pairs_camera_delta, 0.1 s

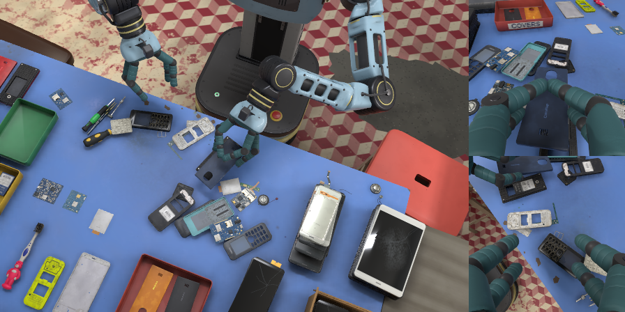R -183 -163 1121, 26 78 58, -86 46 -24, 60, tips 19 -38 131, 19 38 131, -19 38 131, -19 -37 131. L -19 -4 1128, -52 83 20, -82 -56 16, 0, tips 19 7 130, 19 -6 130, -19 -34 131, -19 32 131. Camera 1867, 5 -39 -92

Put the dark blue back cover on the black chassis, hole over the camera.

R: position x=+0 y=+0 z=+0 grip=+1 thumb thumb_x=+0 thumb_y=+0 thumb_z=+0 index index_x=+0 index_y=+0 index_z=+0 ring ring_x=+0 ring_y=+0 ring_z=+0 | L: position x=+3 y=-4 z=+5 rotation rx=+0.8 ry=-0.7 rz=-2.8 thumb thumb_x=+0 thumb_y=-1 thumb_z=-1 index index_x=+0 index_y=+3 index_z=-1 middle middle_x=+0 middle_y=+6 middle_z=-1 ring ring_x=+0 ring_y=-6 ring_z=+0
